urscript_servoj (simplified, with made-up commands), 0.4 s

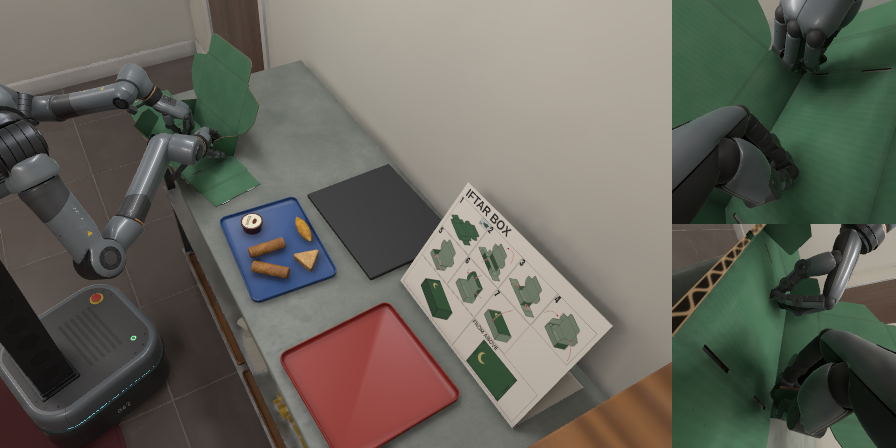R joints -2 33 -16 121 38 -49 -53, 562 -193 32, 62 -11 -77, 34 93 14, 0, tips 12 39 122, 24 50 122, 6 55 122, -14 58 121. L joints 28 19 -43 104 25 -71 14, 547 -30 18, 1 -1 -100, -74 67 -2, 0, tips 14 -45 121, 24 -49 124, 6 -51 124, -13 -52 121. Torso joints 634. Base. Camera -158 -1345 1128, 50 47 -73, 69 -73 0
right: servoj([-0.0282, 0.5737, -0.2766, 2.1154, 0.6620, -0.8559, -0.9219])
right: rq_move(255)
right: set_thumb([0.012, 0.039, 0.122])
right: set_index([0.024, 0.050, 0.122])
right: set_middle([0.006, 0.055, 0.122])
right: set_ring([-0.014, 0.058, 0.121])
left: servoj([0.4804, 0.3293, -0.7450, 1.8121, 0.4409, -1.2384, 0.2473])
left: rq_move(255)
left: set_thumb([0.014, -0.045, 0.121])
left: set_index([0.024, -0.049, 0.124])
left: set_middle([0.006, -0.051, 0.124])
left: set_ring([-0.013, -0.052, 0.121])
set_torso([0.634])
set_base([0.000, 0.000, 0.0000])

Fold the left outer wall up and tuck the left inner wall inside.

right: servoj([-0.0066, 0.4767, -0.2677, 2.0676, 0.6228, -0.9718, -0.7487])
right: set_thumb([0.024, 0.066, 0.109])
right: set_index([0.023, 0.040, 0.117])
right: set_middle([0.006, 0.051, 0.120])
right: set_ring([-0.012, 0.048, 0.117])
left: servoj([0.4788, 0.3272, -0.7521, 1.7945, 0.4402, -1.2340, 0.2452])
left: set_thumb([0.016, -0.042, 0.121])
left: set_index([0.024, -0.051, 0.125])
left: set_middle([0.006, -0.052, 0.125])
set_torso([0.633])
set_base([0.000, 0.000, -0.0001])
